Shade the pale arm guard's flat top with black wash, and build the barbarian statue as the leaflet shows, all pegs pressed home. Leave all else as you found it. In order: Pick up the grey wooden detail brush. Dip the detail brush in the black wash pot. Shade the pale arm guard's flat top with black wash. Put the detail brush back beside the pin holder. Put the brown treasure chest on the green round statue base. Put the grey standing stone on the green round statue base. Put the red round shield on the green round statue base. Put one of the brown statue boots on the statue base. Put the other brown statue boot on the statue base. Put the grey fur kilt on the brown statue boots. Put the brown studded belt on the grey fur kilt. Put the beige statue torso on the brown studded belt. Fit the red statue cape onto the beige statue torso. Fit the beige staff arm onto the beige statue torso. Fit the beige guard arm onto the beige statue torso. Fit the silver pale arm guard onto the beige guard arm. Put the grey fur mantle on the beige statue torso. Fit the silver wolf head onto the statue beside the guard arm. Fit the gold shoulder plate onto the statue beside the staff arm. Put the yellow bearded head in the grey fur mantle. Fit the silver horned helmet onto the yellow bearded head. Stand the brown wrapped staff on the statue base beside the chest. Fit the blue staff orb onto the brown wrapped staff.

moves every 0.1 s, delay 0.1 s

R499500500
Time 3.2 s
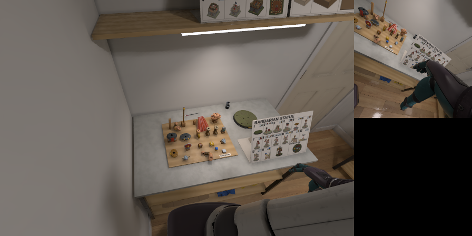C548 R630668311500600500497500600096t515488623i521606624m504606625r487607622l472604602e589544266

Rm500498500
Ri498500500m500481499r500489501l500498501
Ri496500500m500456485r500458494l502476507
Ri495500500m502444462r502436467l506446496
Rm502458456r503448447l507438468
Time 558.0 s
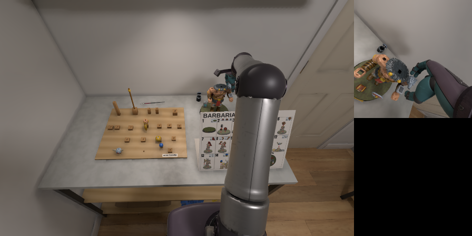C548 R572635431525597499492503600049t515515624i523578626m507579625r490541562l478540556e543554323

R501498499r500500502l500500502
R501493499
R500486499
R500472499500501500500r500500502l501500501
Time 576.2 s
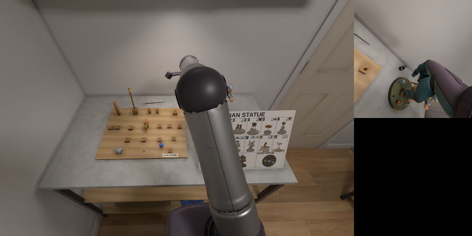C548 R516634419528596502496499600026t515518624i515575625m506543574r490540566l478540559e510547310

R437522476500486501500
R437522476499486501500
R438522477499486501500
R437522477500485501500
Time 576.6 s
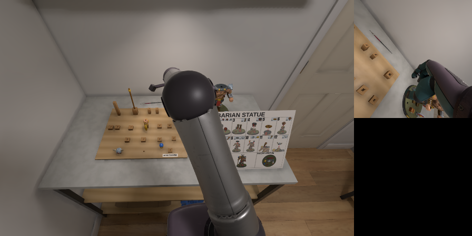C548 R494641412527596506480500598026t515518624i515575625m506543574r490540566l478540559e503548306

R438522477500485501500
R438522476500486500500
R438522477499486500500
R441521478499487501500
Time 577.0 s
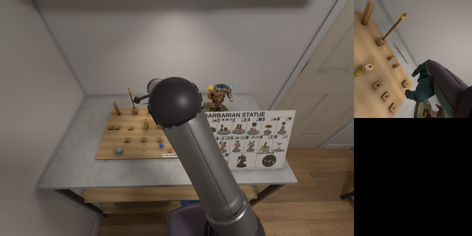C548 R473649405525596510464500593026t515518624i515575625m506543574r490540566l478540559e496550304

R447519480499488501500
R459518484500490501500
R470518488500492501500
R484518493500494501500
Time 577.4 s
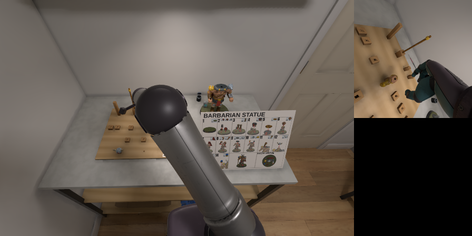C548 R457656399523596512452500588026t515518624i515575625m506543574r490540566l478540559e491554304

R493518496500495501500
R499515498500497500500
R500510499
hold
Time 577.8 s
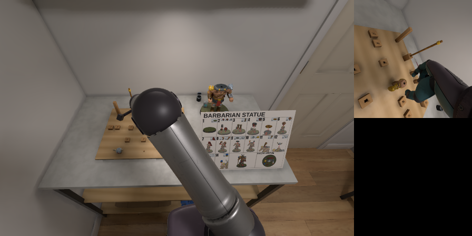C548 R455661399523597513448500586026t515518624i515575625m506543574r490540566l478540559e490556306

R501501499
hold
hold
R501502499t500498500i500502500
R501507499
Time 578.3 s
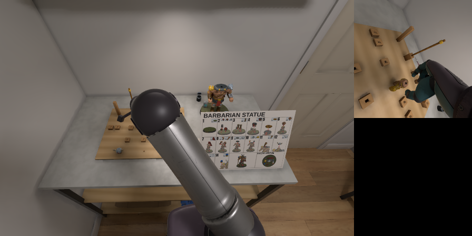C548 R455662399523597513448500586026t515518624i515576625m506543574r490540566l478540559e490557306

R501514499
R501517499500500501500
R501517499
R501514499
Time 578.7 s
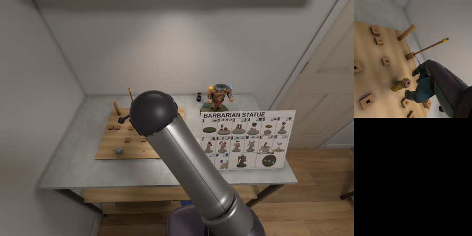C548 R455666399522597513448500586029t515517624i515577625m506543574r490540566l478540559e488559308

R501509499
R501506499
hold
hold
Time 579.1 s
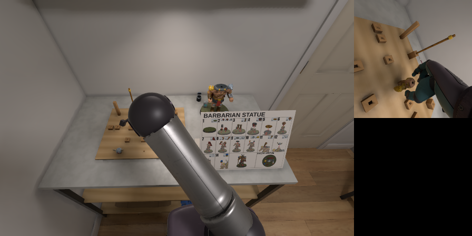C548 R455670399522597513448500586029t515516624i515577625m506543574r490540566l478540559e487561308

hold
Rt500506500i500495500
hold
Ri500495500
Rt500504500i500495500
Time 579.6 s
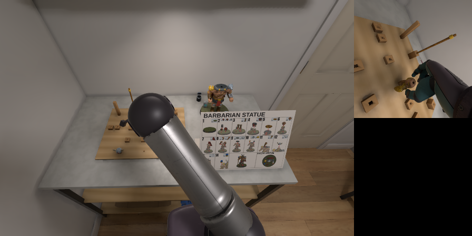C548 R455670399522597513448500586022t515521624i515573625m506543574r490540566l478540559e487561308

Rt500504500i500495500
Rt500504500i500495500
Rt500501500i500497500
Rt500507498i501492498m500500499
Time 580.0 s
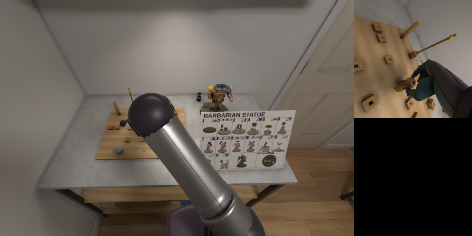C548 R455670399522597513448500586017t515524625i515569626m506543574r490540566l478540559e487561308

Rt501515496i502485496m500500497r500500497l501500498
Rt502522493i503479493
Rt502521494m500500497r500500497l501500497
Ri503479493m500500497r500500497
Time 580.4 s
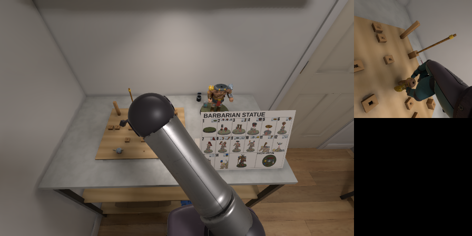C548 R455670399522597513448500586014t516526624i515568625m507544571r490540563l479540557e487561308

Rt501520494m500500497l500500498
Rm500500497r500500497l500500498
R501498499m500500497r500500497l500500498
R501493499
R501485499m500500497r500501497l500501498
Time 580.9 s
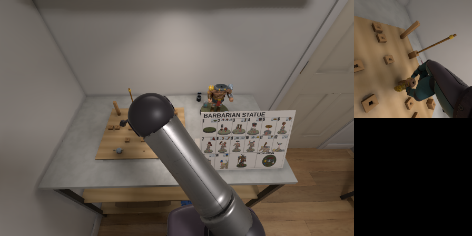C548 R455670399522597513448500586015t515526624i515567625m507544566r490540559l479540554e487561308

R501474499
R504464500
R512456502m500501498r499501499l500501499
R523453505500499500500
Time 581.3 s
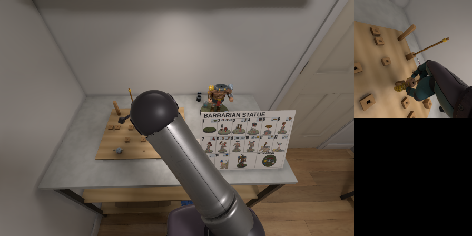C548 R456661399522597513448500586015t515526624i515567625m507544564r490541557l478541552e492555306

R537458509
R549465513r500502499l500501499
R558471515
R564474516500499500500
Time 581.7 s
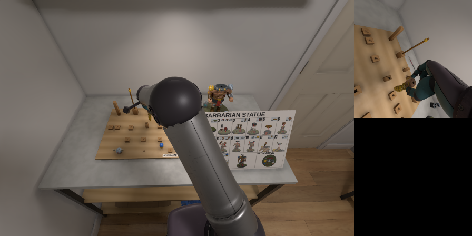C548 R468648403522597514448500585015t515526624i515567625m507545563r490542556l478542551e506547307

R566475517
R567475517
R567476517
R567475518
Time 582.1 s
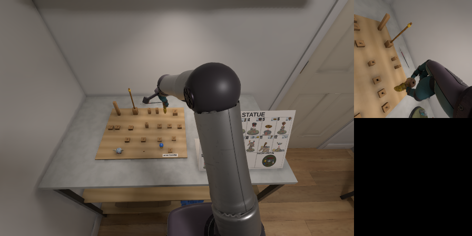C548 R489640408522597514447500585015t515526624i515567625m507545563r490543556l478542551e523542308

R568475518500499500500
R568475518
R568476517
R567475517500499501500
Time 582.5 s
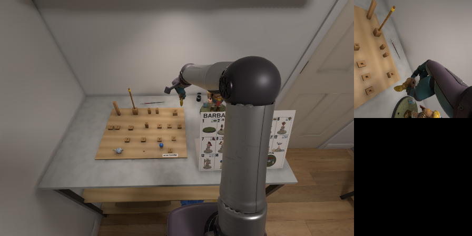C548 R514631415522597514446500584015t515526624i515567625m507545563r490543556l478542551e538541309

R567476517
R567476518
R567476518500499500500
R567476517
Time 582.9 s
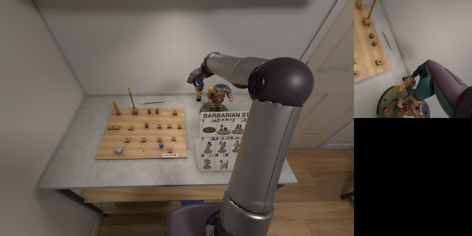C548 R534624421521597514446500584015t515526624i515567625m507545563r490543556l478542551e551543310

R564477516
R559479514
R547487512
R534496508501499500500
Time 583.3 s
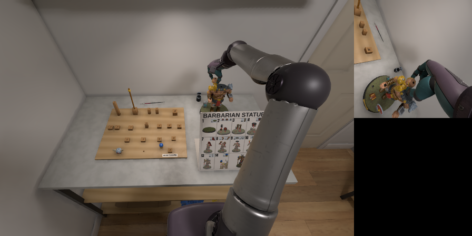C548 R554617426521597514445500584015t515526624i515567625m507545563r490543556l478542551e560547312

R520507504
R510513501
R502514500
R500510499
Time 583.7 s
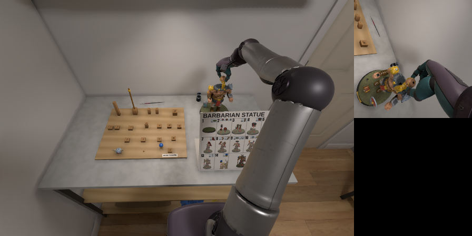C548 R558622430521597515444499583015t515526624i515567625m507545563r490543556l478542551e560551315

R500505499
hold
hold
hold
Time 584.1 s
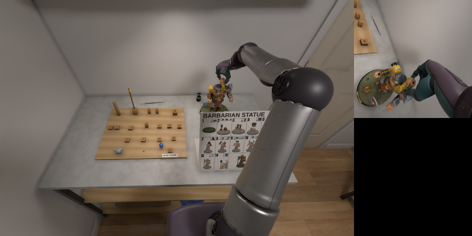C548 R558623430521597515444499583015t515526624i515567625m507545563r490543556l478542551e560551315

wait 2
R499499499
hold
R499499498
R499499498
hold
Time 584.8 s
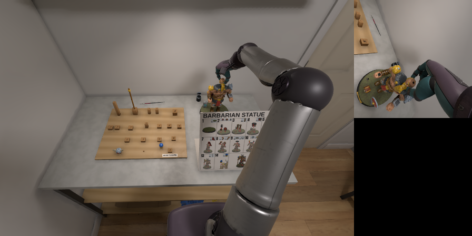C548 R557623430521597515444499583015t515526624i515567625m507545563r490543556l478542551e560551315

hold
R500501499500499500500
R501502498499498500500
R501503498499497501500
R501503498
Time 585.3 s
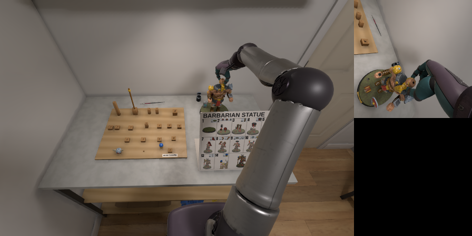C548 R561622428521597514443500582015t515526624i515567625m507545563r490543556l478542551e564550314

R501503498500498501500
hold
R500501499500499500500
hold
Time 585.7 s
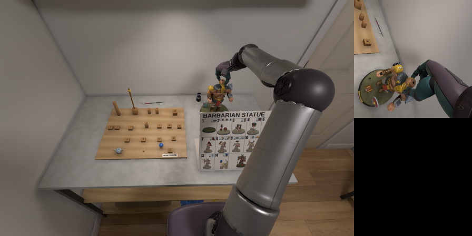C548 R558625429519597515441500581015t515526624i515567625m507545563r490543556l478542551e562552316

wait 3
R500499498
hold
R500499498500499500500
R500500498
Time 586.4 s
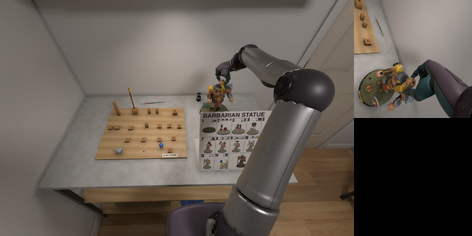C548 R558625429519597515441500580015t515526624i515567625m507545563r490543556l478542551e562552316

hold
R500501499
R500501499
R500501499
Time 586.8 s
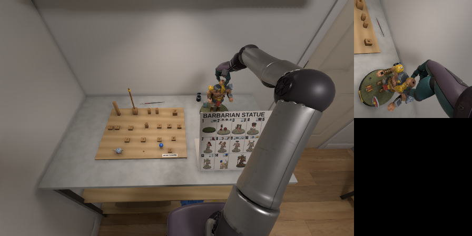C548 R561624428519597515440500580015t515526624i515567625m507545563r490543556l478542551e565551314

R500501499
hold
R500501499
R500501498
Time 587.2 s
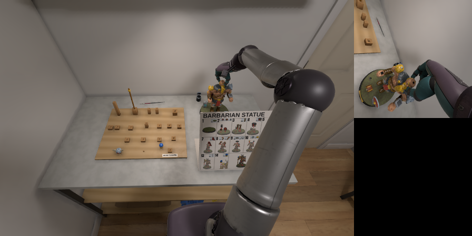C548 R561624428519597515440500580015t515526624i515567625m507545563r490543556l478542551e565551314

R500503498
R500504499
R500505499
R500504499
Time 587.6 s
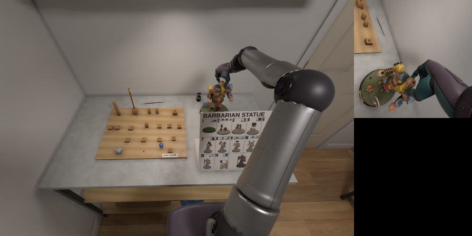C548 R561626428519597515440500580015t515526624i515567625m507545563r490543556l478542551e565551315

R500503499
R500502499
R500502499
R500502498
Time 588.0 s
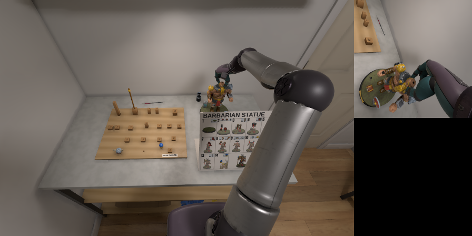C548 R561627428519597515440500580015t515526624i515567625m507545563r490543556l478542551e565552315

R500502498
hold
hold
R500499499t503520494
hold
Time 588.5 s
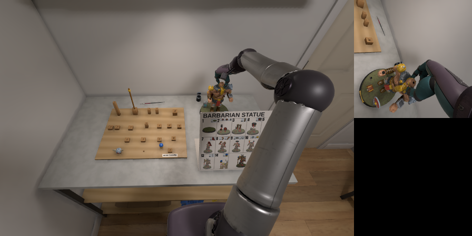C548 R561627428519597515440500580015t515526624i515567625m507545563r490543556l478542551e566552315

hold
hold
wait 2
Rt501512497i501487497
Rt500502500i500498500
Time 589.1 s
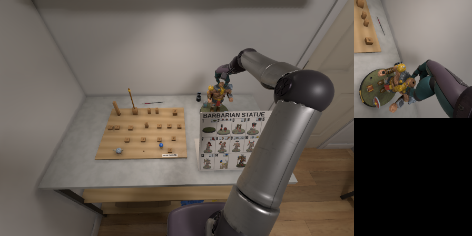C548 R561627428519597515440500580015t516526624i515567625m507545563r490543556l478542551e566552315

Rt500498500i500502500
Rt500496500i501503500
Rt500494500i500506500m500500502r500499501l500499501
Rt500494500i500507500m500499506r500499502l501498505
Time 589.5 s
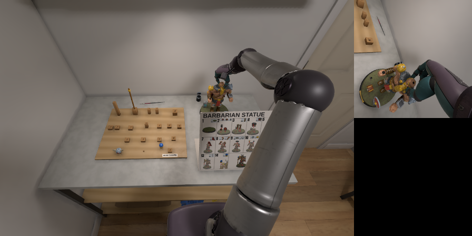C548 R561627428519597515440500580019t515523624i515570625m507545563r490543556l478542551e566552315

Ri500505500r500498506l500498503
Ri500502500m500500506r500499504l501498505
Rm500500506r500499506l500500503
Rr500499505
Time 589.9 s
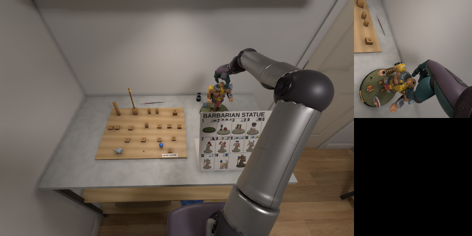C548 R561627428519597515440500580027t515518624i515576625m507544570r490541561l478540556e565552315

R500497499l500500502
R500491499r500500502
R500482499m500500501r500500501
R500471499500501500500l501500501
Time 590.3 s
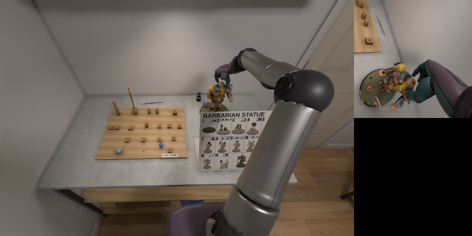C548 R557628429519597515440500580027t515518624i515576625m507544573r490540565l478540558e562553316

R498467498
R491472494500502501500
R481484489499503501500l500499501
R468499483499505501500
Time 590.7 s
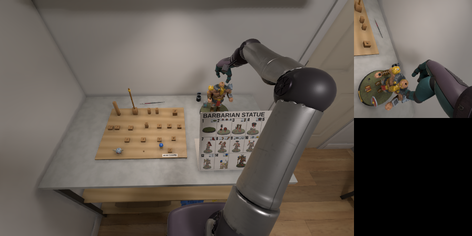C548 R559616427519597514442500581027t515518624i515576625m507544574r490540566l479540559e562548312

R457510477499506502500
R448517472499507502500
R443520469498507502500
R440521468498507502500
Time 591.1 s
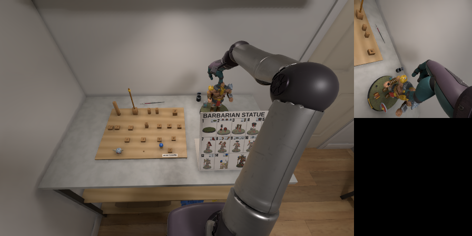C548 R545620420518598512448500585027t515518624i515576625m507544574r490540566l478539560e554542306

R439522468498507503500
R439522467499508503500
R440522467499508503500
R439521467499508503500
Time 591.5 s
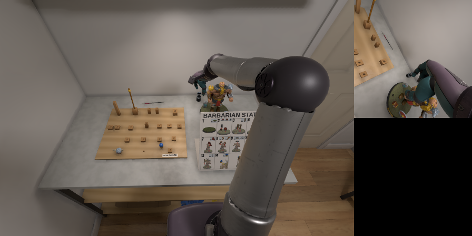C548 R524627409516598508455500589027t515518624i515576625m507544574r490540566l478539560e542537302

R439521467499507503500
R440521467499507503500
R440522467499507502500
R440522468499508503500
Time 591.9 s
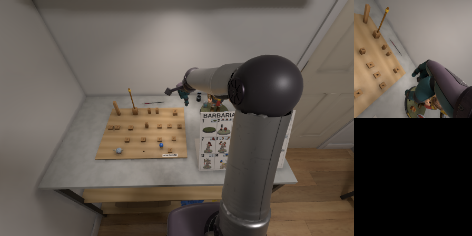C548 R504635398513599506463500593027t515518624i515576625m507544574r490540566l478539560e528536298

R440522468499508503500
R440522468499508503500
R440522467499507503500
R439521467499507503500
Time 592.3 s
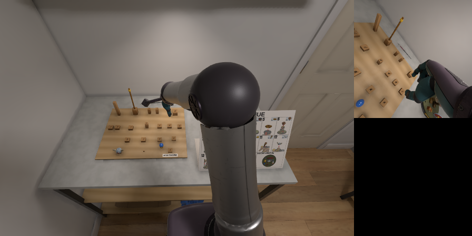C548 R484643388510599503472500596027t515518624i515576625m507544574r490540566l478539560e511538294

R439521467499507503500
R439521467499508503500
R440521467500508503500
R440522467500508503500
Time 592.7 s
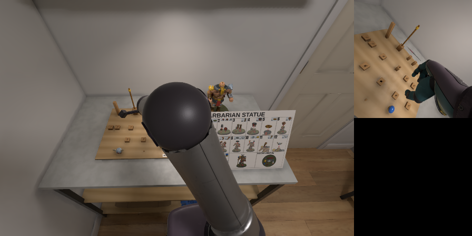C548 R463650377507600501480501598027t515518624i515576625m507544574r490540566l478539560e494543287

R440522467500507503500
R440522467500507503500
R442521468500507503500
R445520469500507503500
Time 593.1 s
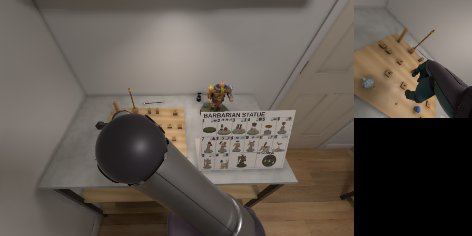C548 R440659366504600500490500599027t515518624i515576625m507544574r490540566l478539560e479552278

R451519473500507503500
R462518479500505502500
R474518485500504502500
R487519491
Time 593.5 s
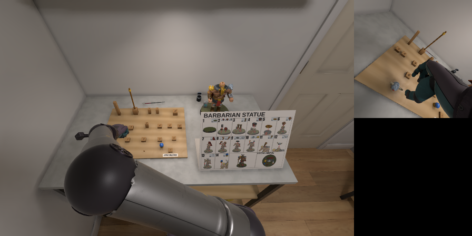C548 R426665358501600500496500600027t515518624i515576625m507544574r490540566l478539560e471560273

R494518495500502501500
R499514499
R500508500
R501503500
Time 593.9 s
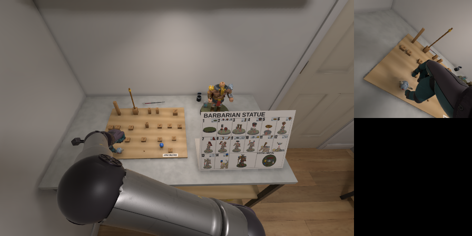C548 R424670357501600500498500600027t515518624i515576625m507544574r490540566l478539560e467564272

hold
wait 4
R502499499
hold
hold
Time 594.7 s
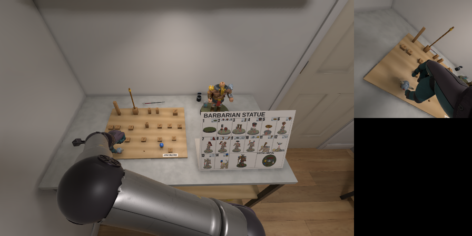C548 R424671357500600500498500600027t515518624i515576625m507544574r490540566l478539560e467564272

hold
R501503500
R501508500
R502515499
R502518499500500501500
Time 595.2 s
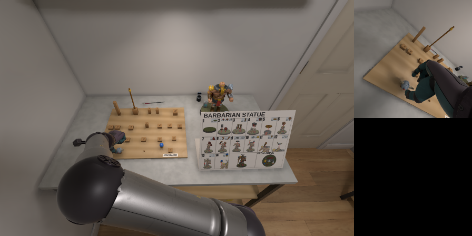C548 R424673357500600500498500600027t515518624i515576625m507544574r490540566l478539560e466566273

R501518499
R501515499
R501510499
R501506499
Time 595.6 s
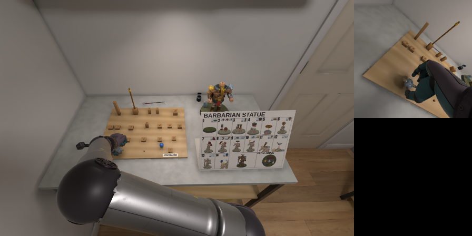C548 R424678357500600500498500600027t515518624i515576625m507544574r490540566l478539560e464569273

hold
hold
hold
hold
